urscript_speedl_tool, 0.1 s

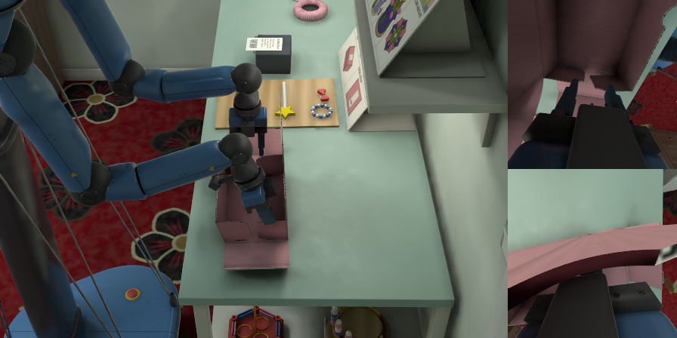R -5 1198 1172, 30 95 0, -3 1 -100, 0. L -52 1189 1415, -1 100 0, -100 -1 0, 52. Base. Camera 1279, -2 66 75, 100 3 0

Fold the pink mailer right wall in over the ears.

speedl(in_tool([0.000, 0.000, 0.000, 0.00, 0.00, 0.00]), a=5) # right
rq_move(255) # right
speedl(in_tool([-0.002, -0.044, 0.030, 0.00, 0.00, 0.00]), a=5) # left
rq_move(114) # left
set_base([0.000, 0.000, 0.00])
